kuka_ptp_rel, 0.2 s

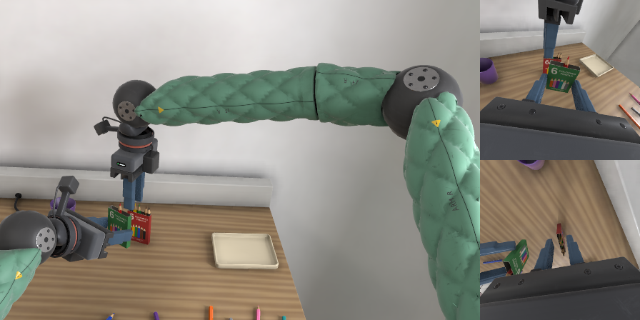R joints -51 134 39 84 -62 74 1, 867 -479 98, 0 0 -100, 35 -94 0, 26. L joints 71 4 -67 81 -92 42 158, 818 -386 93, 9 -92 -39, -100 -9 0, 48. Torso joints 463. Camera 180 185 697, 49 -74 -46, -79 -60 13

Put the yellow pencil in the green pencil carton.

R: PTP_REL {A1 -0.44, A2 -0.05, A3 -0.08, A4 0.19, A5 -0.25, A6 -0.57, A7 0.16}
R: GRIP(14.0)
L: PTP_REL {A1 0.00, A2 0.03, A3 -0.01, A4 0.08, A5 -0.04, A6 -0.02, A7 0.05}
L: GRIP(45.0)
